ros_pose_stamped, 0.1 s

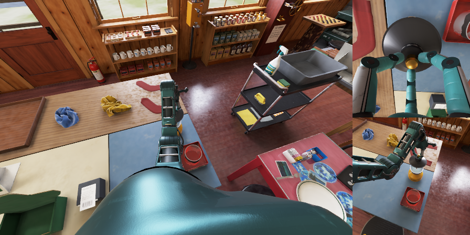R 605 -158 1082, 0 0 -100, -90 44 0, 31, tips 0 -24 152, 21 12 152, -21 12 152. Camera 99 -23 1710, 55 -18 -81, -31 -95 0
pose: {position: {x: 0.6053, y: -0.1576, z: 1.0820}, orientation: {x: -0.529, y: 0.848, z: -0.002, w: 0.000}}
gripper: {position: 0.0310}
thumb: {thumb_x: 0.0000, thumb_y: -0.0239, thumb_z: 0.1519}
index: {index_x: 0.0206, index_y: 0.0119, index_z: 0.1518}
middle: {middle_x: -0.0206, middle_y: 0.0119, middle_z: 0.1517}

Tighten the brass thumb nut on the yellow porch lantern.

pose: {position: {x: 0.6050, y: -0.1574, z: 1.0818}, orientation: {x: -0.527, y: 0.850, z: -0.001, w: 0.000}}
gripper: {position: 0.0332}
thumb: {thumb_x: 0.0000, thumb_y: -0.0249, thumb_z: 0.1529}
index: {index_x: 0.0216, index_y: 0.0129, index_z: 0.1528}
middle: {middle_x: -0.0214, middle_y: 0.0122, middle_z: 0.1524}
